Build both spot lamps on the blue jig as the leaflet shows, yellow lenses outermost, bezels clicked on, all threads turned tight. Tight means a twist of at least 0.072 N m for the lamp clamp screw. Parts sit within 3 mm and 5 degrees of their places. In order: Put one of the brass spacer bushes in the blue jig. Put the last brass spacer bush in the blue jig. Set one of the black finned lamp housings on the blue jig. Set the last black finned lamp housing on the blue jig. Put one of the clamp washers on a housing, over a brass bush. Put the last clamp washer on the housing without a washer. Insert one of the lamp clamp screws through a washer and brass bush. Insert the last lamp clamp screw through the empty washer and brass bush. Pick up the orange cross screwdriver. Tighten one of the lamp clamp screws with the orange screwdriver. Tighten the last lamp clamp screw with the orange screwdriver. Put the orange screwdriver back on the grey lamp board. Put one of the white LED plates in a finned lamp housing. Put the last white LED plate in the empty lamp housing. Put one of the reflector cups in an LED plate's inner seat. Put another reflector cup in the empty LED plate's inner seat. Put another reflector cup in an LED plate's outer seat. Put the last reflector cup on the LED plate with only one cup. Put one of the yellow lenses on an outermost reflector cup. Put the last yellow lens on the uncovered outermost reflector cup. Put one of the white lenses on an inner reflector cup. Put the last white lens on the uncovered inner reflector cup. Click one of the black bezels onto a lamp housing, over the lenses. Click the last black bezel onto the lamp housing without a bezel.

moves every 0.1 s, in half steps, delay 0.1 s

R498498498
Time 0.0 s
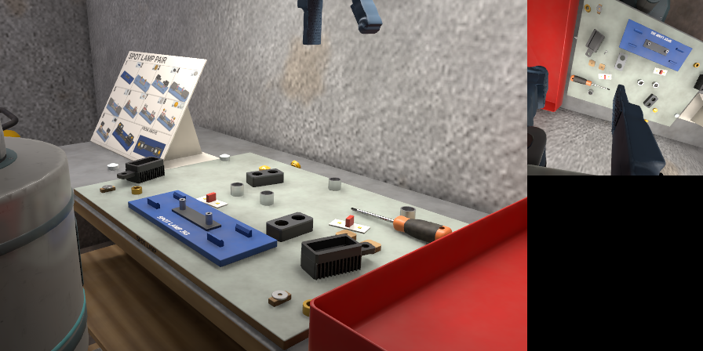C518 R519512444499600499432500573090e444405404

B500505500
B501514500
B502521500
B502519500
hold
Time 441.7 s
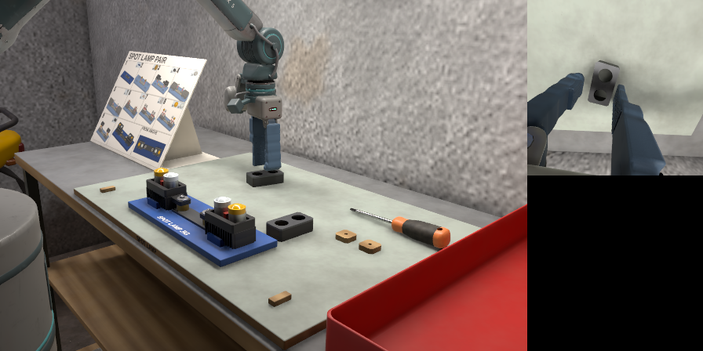C518 R499581516500600499457501590049e439461466

hold
hold
R500498498
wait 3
R498508498
R498518498
R498522498
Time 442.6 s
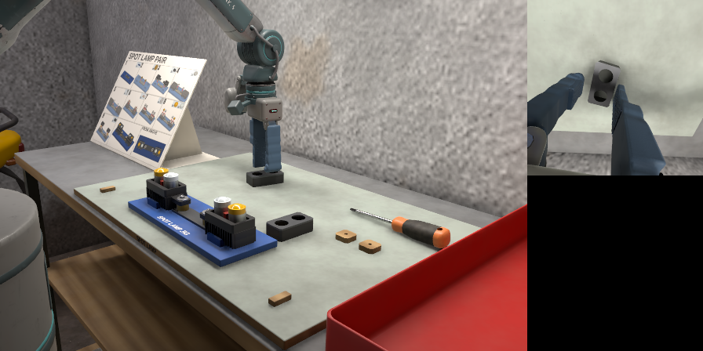C518 R499583516500600499457501590049e439462466

R498520498
R498516498
R498510498
R499504496
hold
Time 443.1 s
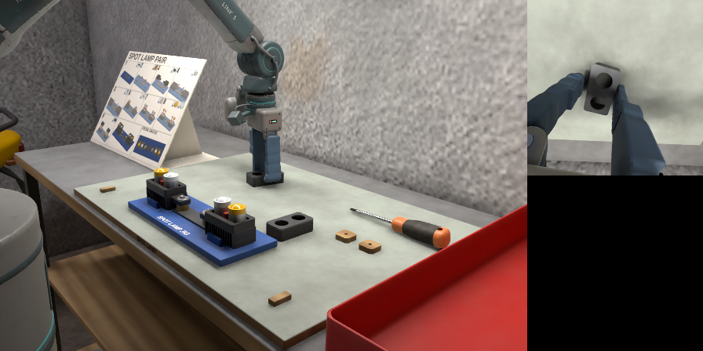C518 R499587516500600499457501590049e441464467

R499498496
R500496498500500500481
R500496498
hold
R498498498
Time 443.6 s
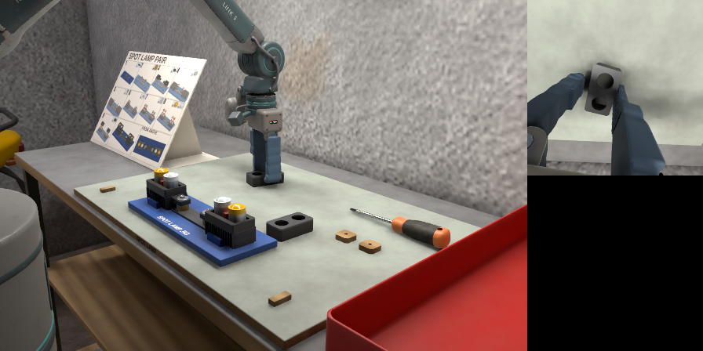C518 R499588515500600499457501590041e441464467

hold
hold
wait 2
R498488498
R497476497
R492458492500502500500
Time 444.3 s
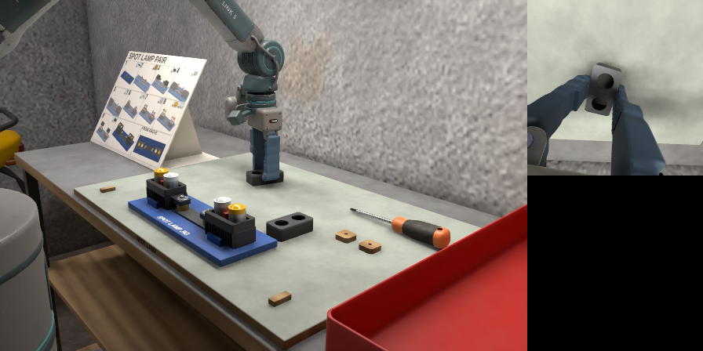C518 R499586515500600499457501590039e441464467

R483446481502508500500
R465436465503524497500
R450436450503542497500
R441442439505556497500
R436452434507564496500
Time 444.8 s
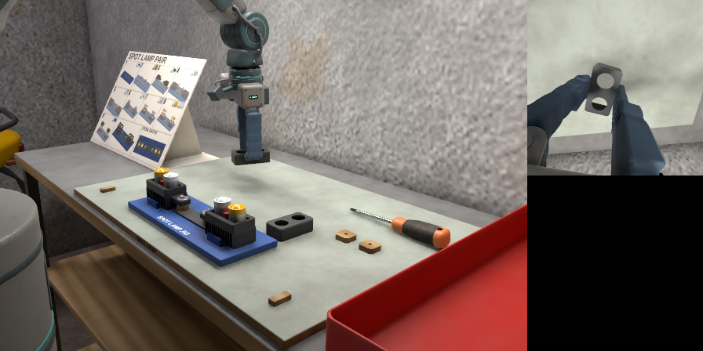C518 R491571506503600502479499598039e431451459

R433462431508568498500
R431468429510570498500
R430474428510570498500
R430480428510570500500
R431488429510568500500
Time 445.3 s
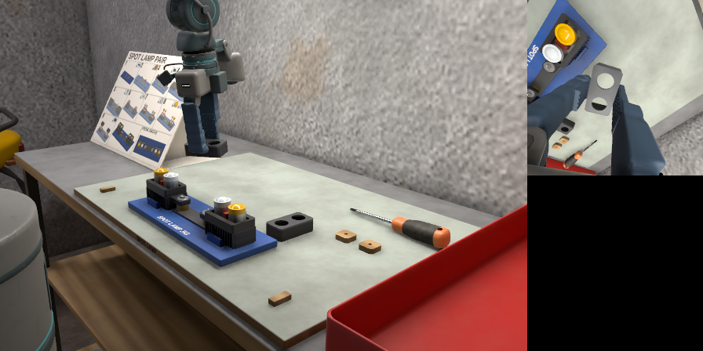C518 R472563487509599508543489590039e413434442

R434498433510562500500
R446508444508544500500
R465516461504526501500
R482518482
R492514494
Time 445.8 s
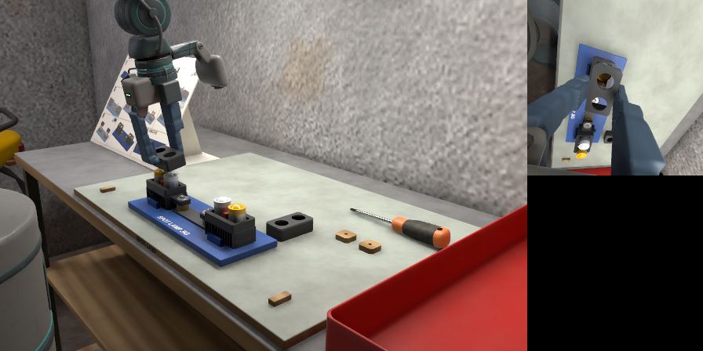C518 R458565473514598511576483563039e400428430

R498506498498500500500
hold
hold
hold
hold
R498500498502500500500
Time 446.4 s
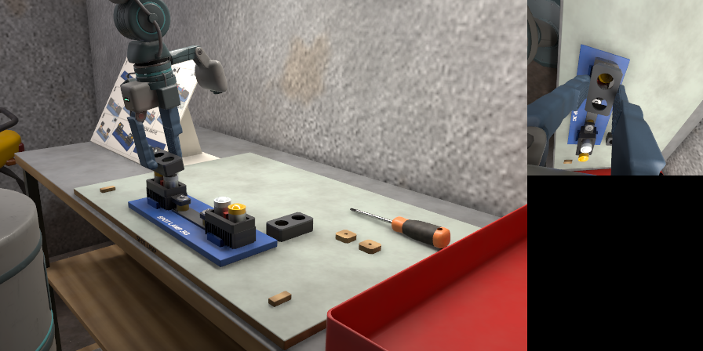C518 R458566473513599510576483563039e401429431

R498504498
R497506497502500498500
R498506498502500498500
R498504500
R500502502
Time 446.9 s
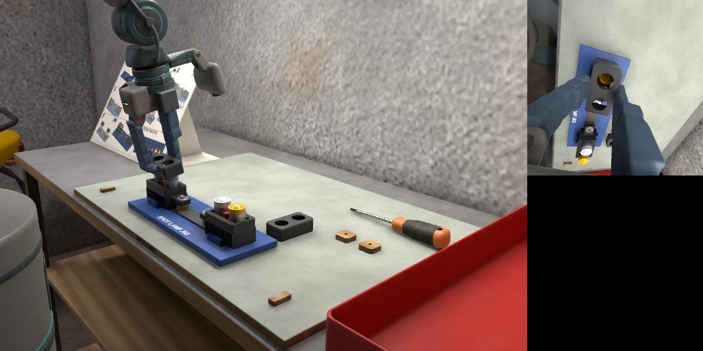C518 R458568473514598511576482562039e401429431

R502502502498500502500
R500504500494500508500
R500508500490500512500
R500510500489500515500
R498508498489500513500
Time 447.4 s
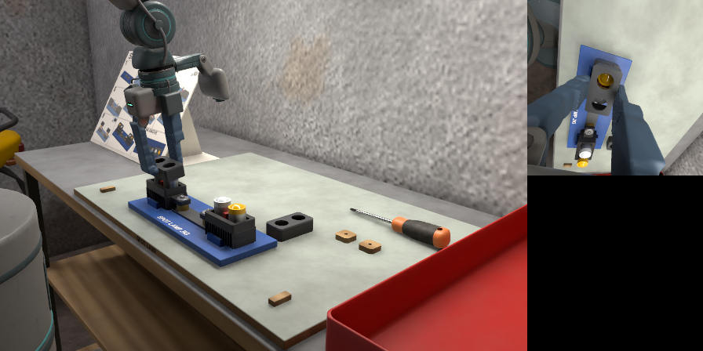C518 R459569473509599507577488563039e405430434

R498508498490500510500
R498508498
R498508498498500502500
R498504498
R498502498
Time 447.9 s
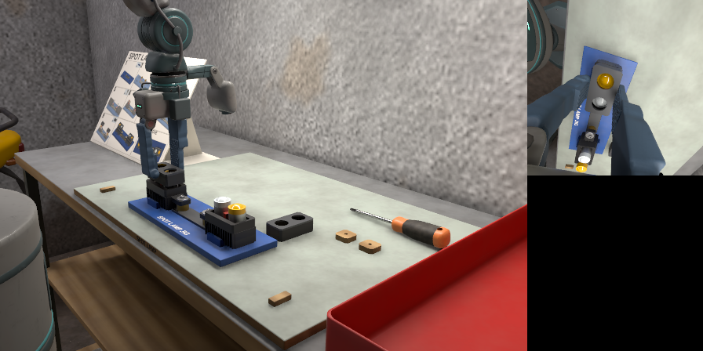C518 R458572473501600500577499563039e410433438

hold
hold
hold
R500500498498502500500
R500504500
R500506500
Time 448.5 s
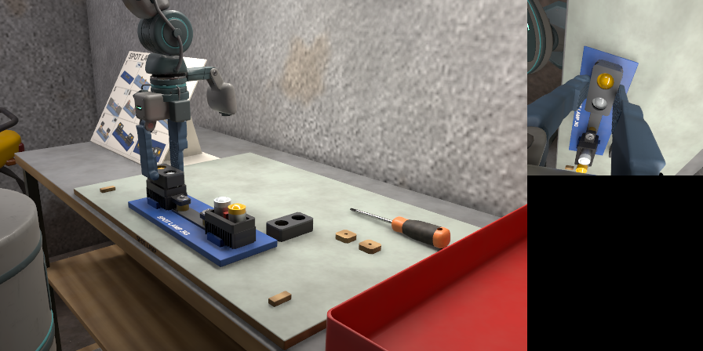C518 R458573473501600500578500563039e411433439

R500508500
R500512498
R500514498
R500516500
R500516500502500498500
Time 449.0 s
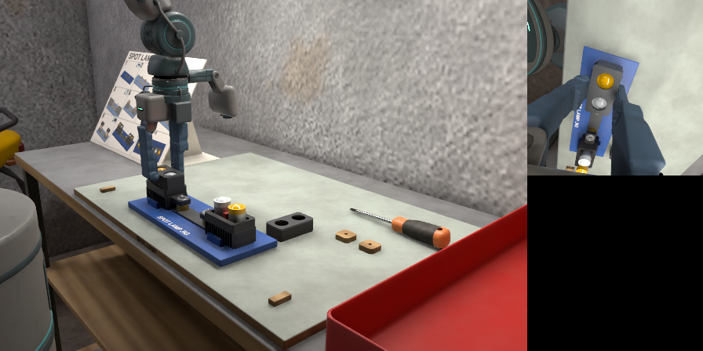C518 R458574473499600499578501563039e412434440

hold
hold
R500506500500500500500
R500498498
R500494498
R500492500
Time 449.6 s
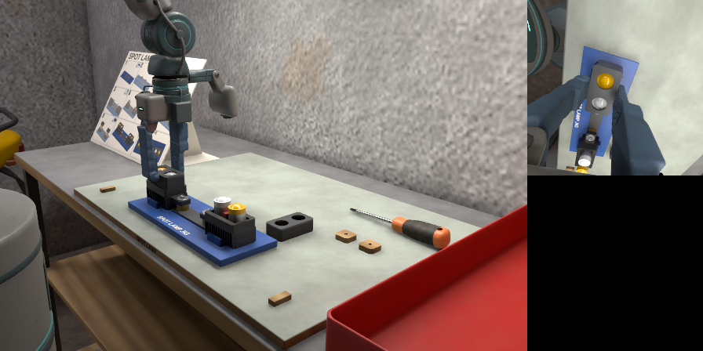C518 R458574473499600499578501563039e412434439

hold
hold
hold
R500494500
R500496500500500500510
R500496500500500500509
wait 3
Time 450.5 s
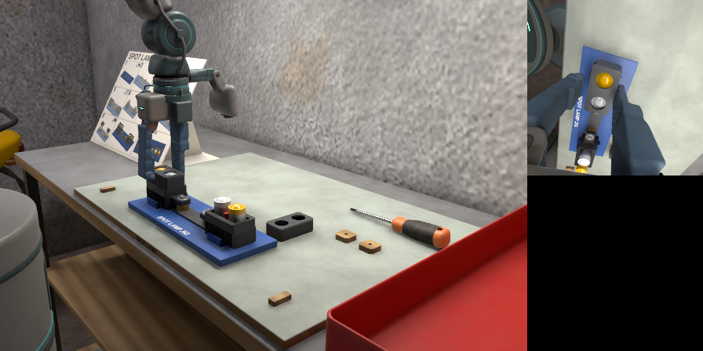C518 R459573473499600500578501563048e412433439

R500498498
R500496500
hold
hold
hold
R498488498
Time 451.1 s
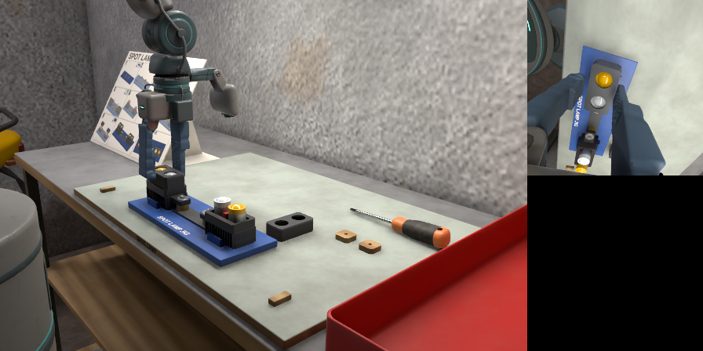C518 R459573473499600499578501563048e412433439

R500478498
R509466494500496500500
R522460487500488500500
R542468478500470500500
R558482468500450500500
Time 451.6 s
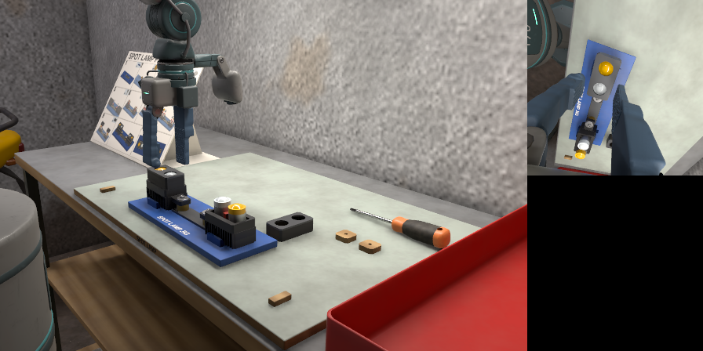C518 R462566471499600499573501568048e409432436

R566492465500438500500
R564498465500434498500
R562502466500434498500
R562506466500432498500
R564508465500432498500
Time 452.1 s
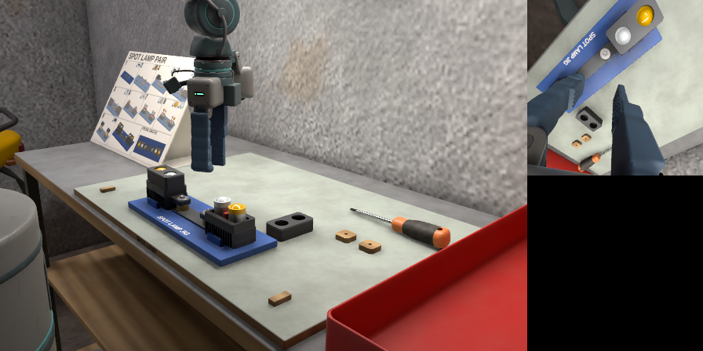C518 R480565462499600500523500597048e417434434

R564512465500432498500
R564518465500432498500
R564522465500432498500
R564530465500434498500
R562538466498440498500
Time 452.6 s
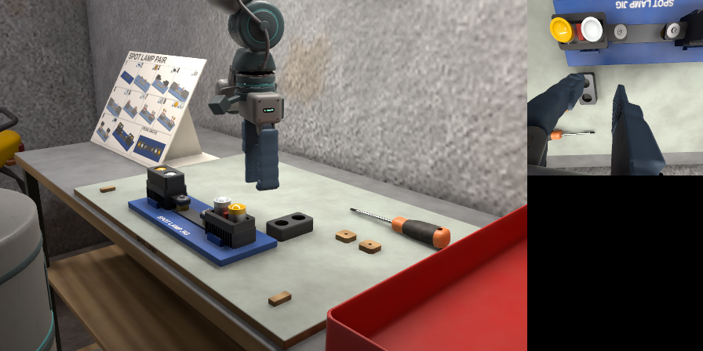C518 R499571453500600500459500591048e430440432

R545540473498460498500
R525536484500482500500
R509524494500494498500
R502514500
hold
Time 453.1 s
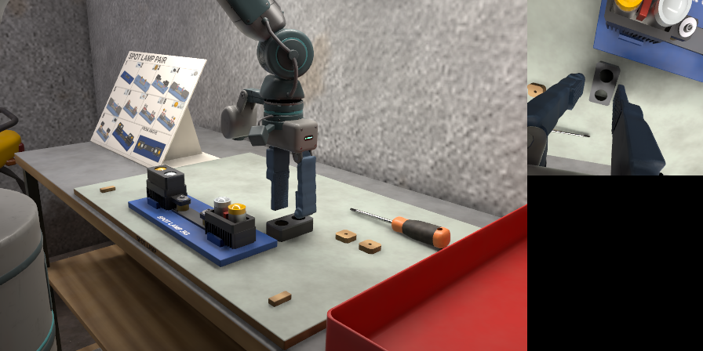C518 R508580448499600500437500578048e442448431

R498500500
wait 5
R496496501
hold
hold
hold
R496508501
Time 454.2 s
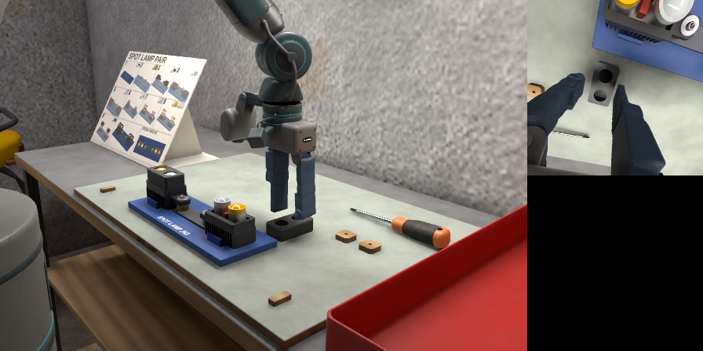C518 R508581448500600499437500578048e442448432

R496518501502500500500
R498522500
R498520498
R496516501
R498510500500500500500
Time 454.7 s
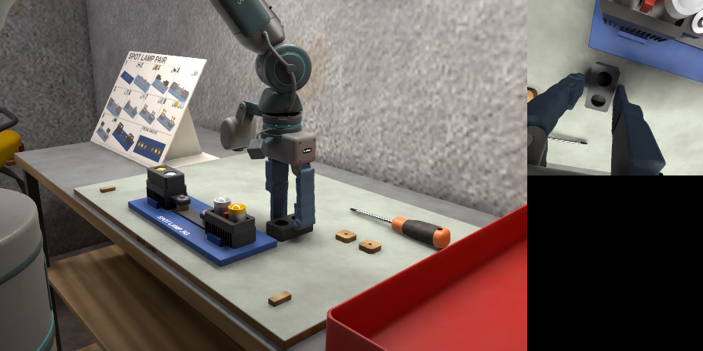C518 R507586448500600500437500578048e445451432

hold
R499498496
R499498496500500500482
hold
hold
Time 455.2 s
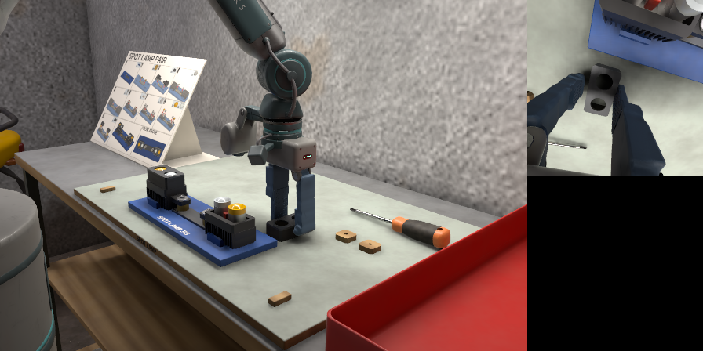C518 R508587447500600500437499578048e446452432

hold
hold
R498496500
hold
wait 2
R498486500
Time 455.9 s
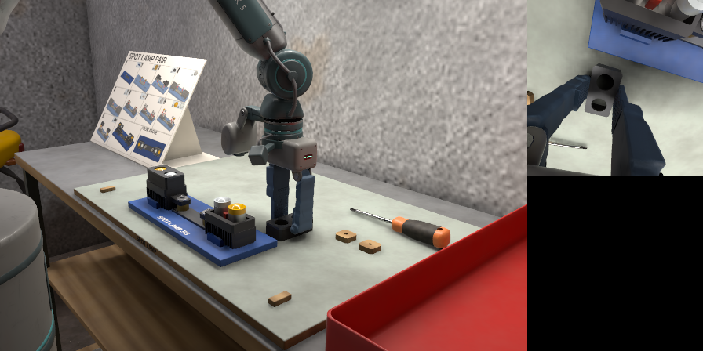C518 R508587448499600500437499578039e446452432

R496474499
R493454497500504500500
R488438492502514500500
R480428486503538497500
R473430479505560497500
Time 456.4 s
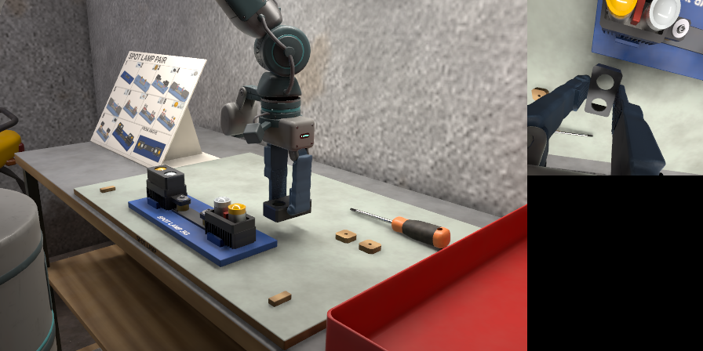C518 R506577446500600501444499583039e440447430

R468442478507572496500
R470456478510574498500
R471466480510574498500
R473474479510574498500
R473478479510574500500
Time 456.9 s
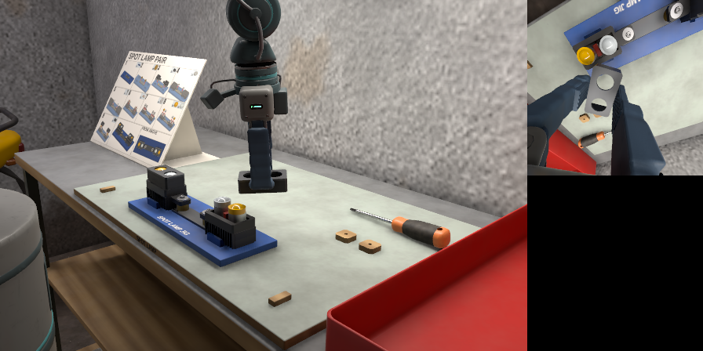C518 R499564441506600507509493599039e426437424

R470482478510574500500
R470488478510572500500
R471496480510568500500
R475508481508552500500
R480518484506536501500
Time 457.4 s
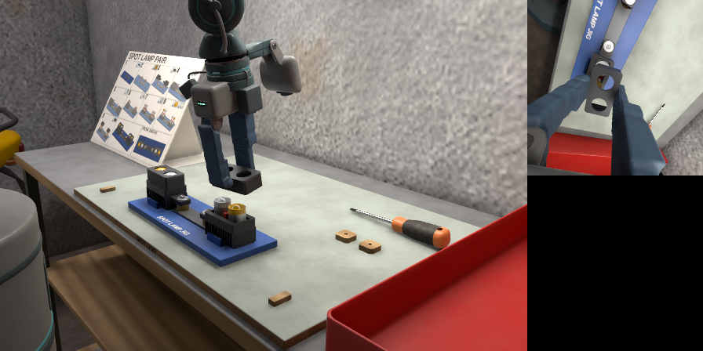C518 R492562435513599511569484571039e416432420

R488520492502518500500
R493514497
R496506501
R498500500500500500500
hold
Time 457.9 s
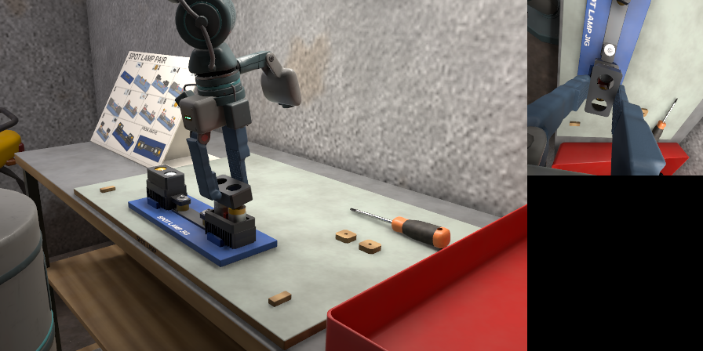C518 R490566433514598511577483562039e416432420

hold
hold
R496498499502500500500
R496504499502500502500
R496506501502500502500
R498506500
